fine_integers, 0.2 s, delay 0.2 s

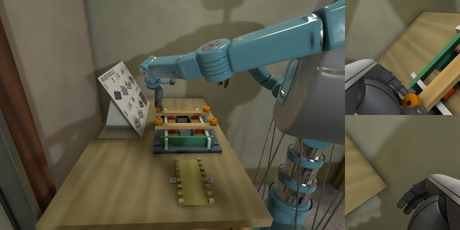R 430 -276 147, 0 -1 -100, 69 -73 1, 47, tips 15 15 124, 21 78 125, 4 78 126. L 623 122 106, -1 1 -100, -44 90 1, 27, tips 32 -27 123, 19 -73 126, 2 -64 125. Base. Camera 186 809 431, 42 -81 -41, -88 -47 2
42967,-27607,14740,29095,11585,1,4733,1503,1549,12403,2134,7796,12537,387,7769,12566,62305,12158,10555,7009,-30588,-118,2672,3151,-2650,12327,1940,-7283,12621,227,-6362,12485,0,0,0

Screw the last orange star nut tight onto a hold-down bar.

42855,-27650,14777,29094,11584,25,4780,1448,1544,12396,2067,7816,12528,383,7777,12561,57366,14876,15959,8840,-30098,7,7029,1637,-273,12412,2085,-9294,12551,430,-9131,12522,6,-1,0
